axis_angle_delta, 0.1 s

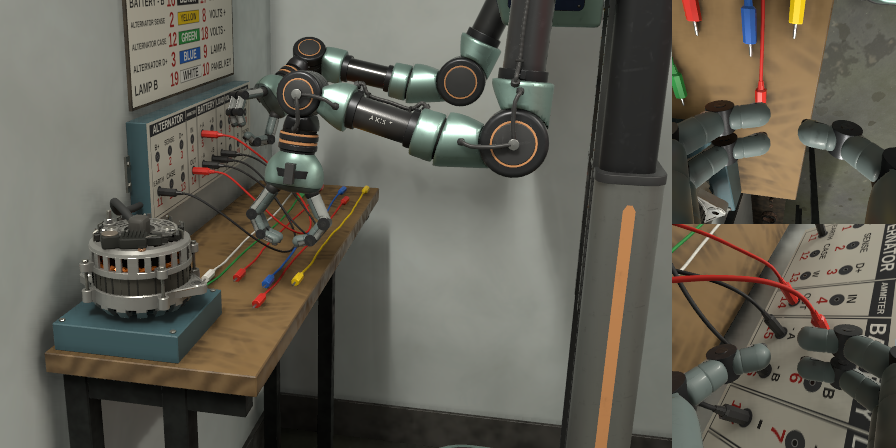R 600 -44 194, 41 74 -54, 40 38 83, 17, tips 0 -18 130, 12 17 131, -12 16 130. L 412 295 90, 9 13 -99, -100 -2 -9, 18, tips 0 18 130, 12 -17 131, -12 -17 131. Base. Camera 81 1459 501, 20 -93 -30, -98 -22 1

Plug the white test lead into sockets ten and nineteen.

right position: -0.3 -1.2 -0.4; rotation: 0.35 0.42 -0.84 9.6; gripper: 1.7; thumb: 0.0 0.1 -0.1; index: 0.0 0.0 0.0; middle: 0.0 -0.1 0.0
left position: -0.1 0.0 -0.1; rotation: 0.10 0.69 0.72 0.3; gripper: 1.8; thumb: 0.0 0.0 0.0; index: 0.0 0.0 0.0; middle: 0.0 0.0 0.0
base: 0.0 0.0 0.0
